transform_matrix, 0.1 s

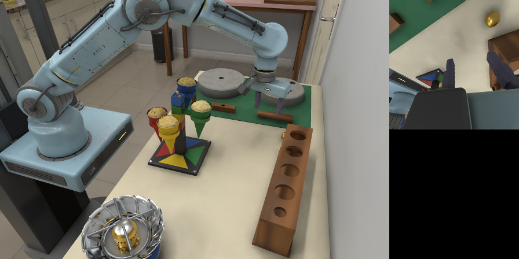R 630 236 114, -2 -2 -100, 96 -26 -1, 56. Base. Camera 687 -497 568, -27 75 -61, 95 32 -3
matrix: 0.263 0.965 -0.018 0.630 0.964 -0.263 -0.022 0.236 -0.026 -0.011 -1.000 0.114; gripper: 0.056
base: 0.000 0.000 0.000

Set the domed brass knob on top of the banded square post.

matrix: 0.263 0.965 0.002 0.680 0.965 -0.263 -0.007 0.238 -0.006 0.004 -1.000 0.079
